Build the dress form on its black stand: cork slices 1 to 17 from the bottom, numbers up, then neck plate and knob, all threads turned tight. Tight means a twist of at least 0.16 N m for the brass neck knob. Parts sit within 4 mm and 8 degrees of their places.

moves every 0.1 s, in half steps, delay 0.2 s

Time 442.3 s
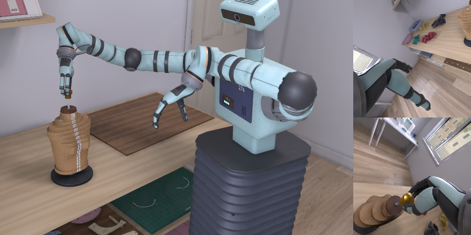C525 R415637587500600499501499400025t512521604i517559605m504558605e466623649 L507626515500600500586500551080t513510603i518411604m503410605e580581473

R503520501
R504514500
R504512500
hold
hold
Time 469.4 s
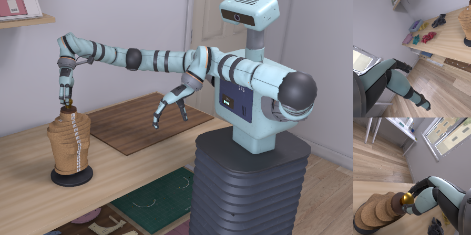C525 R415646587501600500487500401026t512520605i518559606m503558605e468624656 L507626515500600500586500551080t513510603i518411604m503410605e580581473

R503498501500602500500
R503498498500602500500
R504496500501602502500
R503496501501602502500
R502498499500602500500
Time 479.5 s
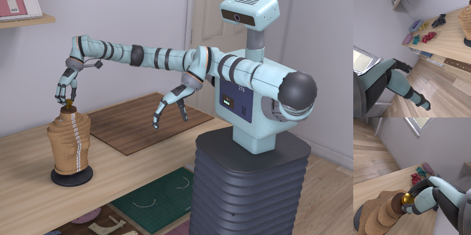C525 R415646586500600500449500414026t513520605i518558605m504558605e469623662 L507626515500600500586500551080t513510603i518411604m503410605e580581473

R502496499500538500500t503528490
R502498499500574500500
R503498501500590500500
R503498501500594500500
R503498501500594500500
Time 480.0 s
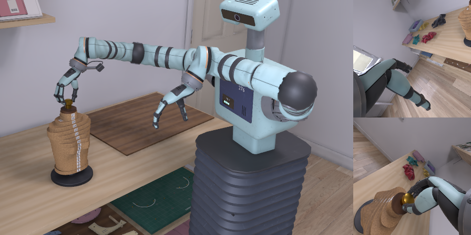C525 R415646587501600500421500439024t512521605i519557606m503557605e470620663 L507626516500600500586500551080t513510603i518411604m503410605e580581473

R503498501500594500500
R503498501500594500500t508528489
R502498503500588500500
R502496503500554500500t513527490m501489496
R502496503500520500500
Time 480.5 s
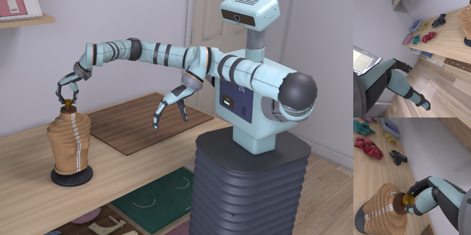C525 R415646586500600500402500521023t506522604i520557605m503559606e467613653 L507626515500600500586500551080t513510603i518411604m503410605e580581473

Rt516527490
hold
R504496503t512521494i497486496m500492497
R503496501500498500500t504507499i499495499m500497499
R503496501500488500500t499500500i500501500m500501500
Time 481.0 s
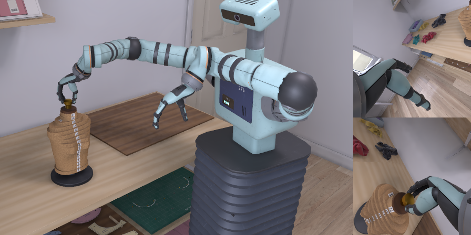C525 R415646586500600500407500536023t506522604i521557606m504558606e466611647 L507626515500600500586500551080t513510603i518411604m503410605e580581473

R503496501499460498500t499499500m500501500
R503496501499434498500t500499500i500501500m500502500
R503496501500420500500t500498500i500502500m500502500
R501496502498424501500t501494500i500505500m500505500
R501496502498452501500t505494500i498506499m500505499
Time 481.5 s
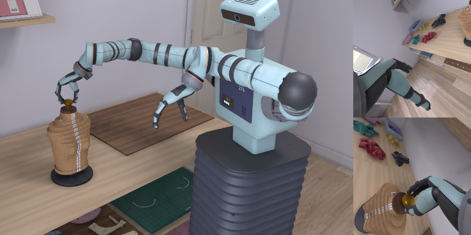C525 R415646586501600500400501501028t505519604i521559606m504560606e467614653 L507626515500600500586500551080t513510603i518411604m503410605e580581473

Rt506496500i498503499m500502499
Ri498501500
Rt504505500i498497500m499497500
Ri499495500m499496500
Rt502505500i499495500m500495500
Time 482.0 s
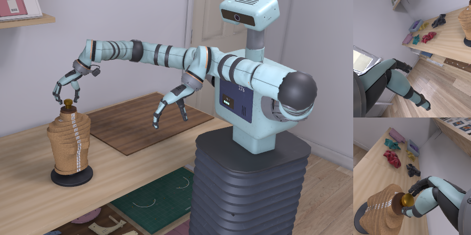C525 R415646586501600500404500472038t511514604i519564605m504564605e469617660 L507626515500600500586500551080t513510603i518411604m503410605e580581473

Rt501504500i500495500m500495500
Rt500499500i500495500m500495500
Ri500500499m500495500
Rt500505499i500497499m500499499
Rt502516497i499491498m500497499
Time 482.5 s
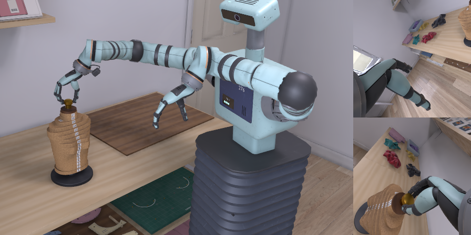C525 R415646586501600500404500472028t512517604i518559606m503558605e469617660 L507626515500600500586500551080t513510603i518411604m503410605e580581473

Rt502521495i499487497m500496498
Rm500495498
R503496501501506502500t502519494i500486496m501493498
R503498501500536500500t502520494
R503498501500570500500
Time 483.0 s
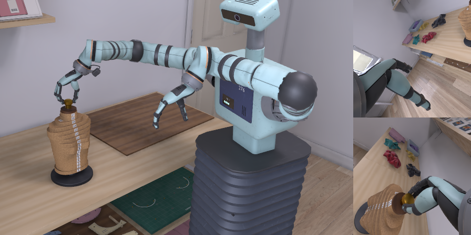C525 R415646586500600500404500473025t513520604i518558605m503557605e469617660 L507626515500600500586500551080t513510603i518411604m503410605e580581473

R503498501502584499500t504522493i498484495m500492497
R503496501500582500500t507524492i497483495m500490497
R503496501501552502500t511525491i497483494m500490496
Rt514525491
R504494503500504500500t516525491i498483494
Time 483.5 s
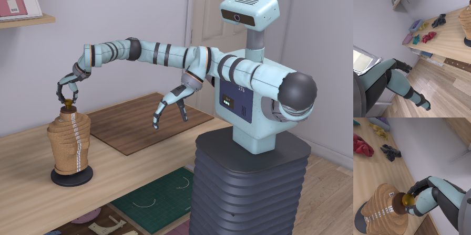C525 R415646586500600500406500533023t503522603i519557605m504558605e466612649 L507626515500600500586500551080t513510603i518411604m503410605e580581473

Rt517525491
Rt512520495i498487496m500493498
R503496501t505507499i499496499m500498499
R503498501500500500500t499500500i500501500m500501500
Rt500499500i500501500m500502500
R503494501t500501500m500499500
R503472501t501500500m500501500
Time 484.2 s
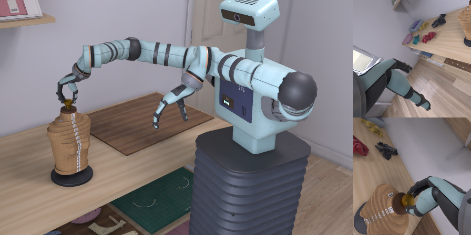C525 R415646586500600500407500536025t503521603i519558605m504558605e466612647 L507626515500600500586500551080t513510603i518411604m503410605e580581473

R503448501t501497500i500503500m500504500
R511438503500498500500t505490500i499510500m500510500
R524438510500492500500t506486501i499515500m500514500
R551452522500482500500t507483501i499517500m500517500
R578470534500472500500t505482501i499517500m500518500
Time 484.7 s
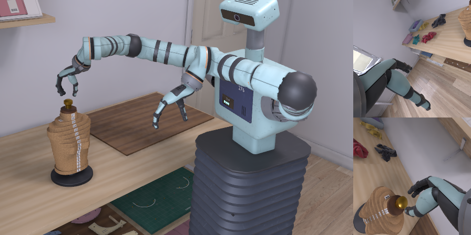C525 R416637587500600500406500535033t504517603i519562605m504563605e467607647 L507626515500600500586500551080t513510603i518411604m503410605e580581473

R593480540500468500500t503483499i500514499m500517500
R599484541502466499500t502489498i500508499e527492577
R599486541501464497500i500505499e531494572
R595486539501466497500i500503499e535492572
R583488534501470497500
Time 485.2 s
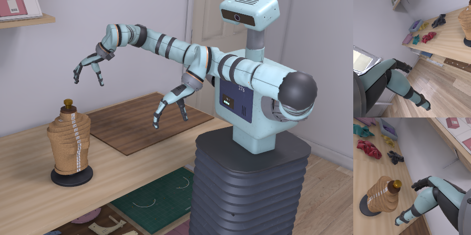C525 R436629595499600500401499511081t512492604i518586605m504588606e472602665 L507626516500600500586500551080t513510603i518411604m503410605e580581473

R565490526501478497500
R536492515501488497500
hold
R502498499
hold
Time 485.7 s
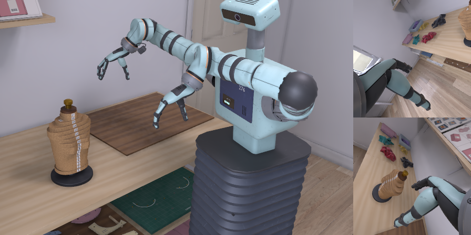C525 R454627603499600500401499487081t512490603i518586605m504590605e481599679 L507626516500600500586500551080t513510603i518411604m503410605e580581473

hold
hold
hold
hold
hold
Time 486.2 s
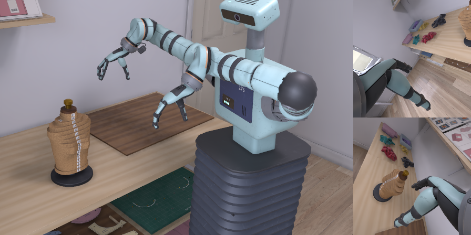C525 R454627603500600500401500487081t513490603i518586605m504590605e481599679 L507626515500600500586500551080t513510603i518411604m503410605e580581473

hold
hold
hold
hold
hold
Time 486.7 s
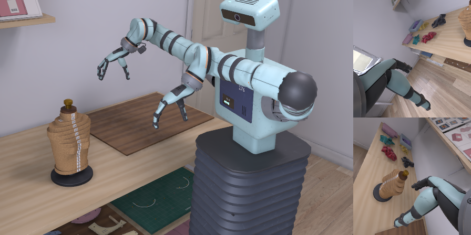C525 R454627603500600500401500487081t513490603i518586605m504590605e481599679 L507626515500600500586500551080t513510603i518411604m503410605e580581473

hold
hold
hold
hold
hold
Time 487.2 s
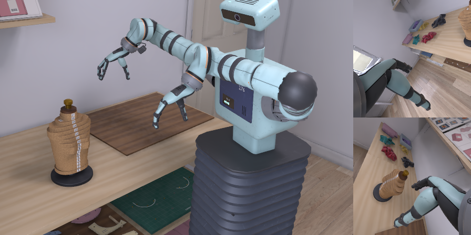C525 R454627603500600500401500487081t513490603i518586605m504590605e481599679 L507626515500600500586500551080t513510603i518411604m503410605e580581473

done
